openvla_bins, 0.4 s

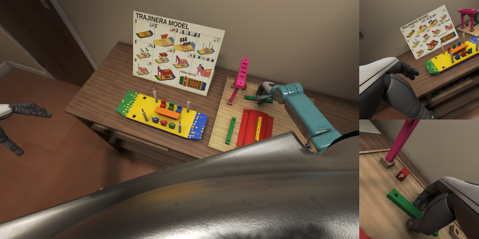R 395 -105 791, 1 43 90, 19 -89 42, 29, tips 15 25 124, 21 69 125, 4 69 125. L -415 36 451, 29 50 82, -27 86 -43, 96, tips 15 12 123, 21 -106 124, 4 -106 125. Base. Head -17 63. Camera 681, 0 -45 -89

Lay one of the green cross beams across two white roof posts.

128 128 129 128 128 128 52 128 132 128 128 125 128 128 124 128 128 128 128 128 128 128 255 128 128 128 128 128 128 128 128 128 128 128 128 128 128
